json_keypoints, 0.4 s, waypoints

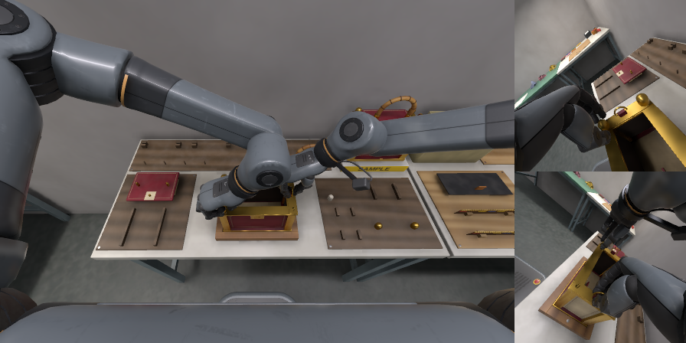R 393 -88 926, 0 1 -100, 0 100 1, 0, tips 16 37 123, 24 55 125, 6 52 123, -14 42 57. L 348 87 929, 0 0 -100, 7 -100 0, 24, tips 17 -26 123, 25 -67 125, 6 -67 124, -13 -40 66. Base. Head 0 55. Camera 121 0 1404, 57 0 -82, 0 -100 0
{"right": {"points": [392.5, -88.8, 1045.7, 393.0, -98.1, 925.6, 393.1, -78.1, 925.7], "thumb": [16.3, 37.2, 123.1], "index": [24.2, 54.6, 125.1], "middle": [5.6, 52.3, 123.2], "ring": [-13.5, 42.3, 56.8]}, "left": {"points": [347.4, 86.8, 1048.5, 349.4, 65.1, 928.5, 346.2, 108.7, 928.5], "thumb": [17.2, -26.5, 123.2], "index": [25.3, -66.8, 124.7], "middle": [5.6, -66.8, 124.3], "ring": [-13.1, -40.3, 66.4]}, "base": [0.0, 0.0, 0.000], "head": [-0.001, 0.960]}

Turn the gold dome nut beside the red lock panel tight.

{"right": {"points": [394.0, -90.4, 1041.8, 393.7, -100.3, 921.8, 393.9, -80.0, 921.9], "thumb": [23.5, 74.3, 103.0], "index": [22.2, 27.8, 110.2], "middle": [5.6, 32.5, 110.2], "ring": [-13.3, 41.5, 57.3]}, "left": {"points": [348.5, 87.1, 1048.4, 349.7, 70.0, 928.3, 348.1, 104.6, 928.4], "thumb": [16.5, -32.2, 123.2], "index": [25.0, -65.5, 124.4], "middle": [5.6, -60.0, 124.3], "ring": [-13.2, -40.3, 66.1]}, "base": [0.2, 0.0, 0.000], "head": [0.001, 0.960]}
